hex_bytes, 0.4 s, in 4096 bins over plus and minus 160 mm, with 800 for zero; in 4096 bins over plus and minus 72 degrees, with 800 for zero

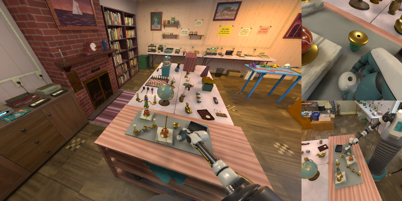R 240 742 505, -41 91 3, 7 0 100, 23, tips 15 20 124, 14 70 125, 7 45 62, -10 42 56, -22 42 51. Base. Camera 1556, 0 58 81, 100 0 0

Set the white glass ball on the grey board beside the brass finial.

8037F67FF8068057F3B557ED6E78337D991883B800800800800800800800800800800800800
